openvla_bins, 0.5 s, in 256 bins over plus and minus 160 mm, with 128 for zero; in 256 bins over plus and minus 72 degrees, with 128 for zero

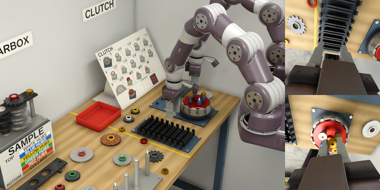R 238 -42 1832, 0 87 50, 22 -49 84, 24. L 127 71 1655, 1 87 49, 54 -42 73, 45. Base. Camera 1019, 0 -87 -50

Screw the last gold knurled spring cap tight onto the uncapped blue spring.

142 154 106 129 123 124 0 128 128 128 128 128 128 122 128 128 128
